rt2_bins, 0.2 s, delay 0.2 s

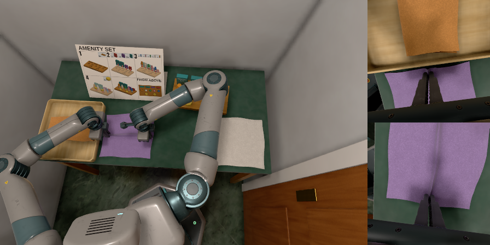R 435 -208 16, 0 0 -100, 84 -55 0, 4. L 552 -23 17, 1 0 -100, 84 -55 1, 4. Base. Camera 53 -192 1161, 29 -17 -94, -50 -86 0

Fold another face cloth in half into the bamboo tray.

0 127 128 145 128 128 129 248 128 128 145 128 128 130 247 128 128 128
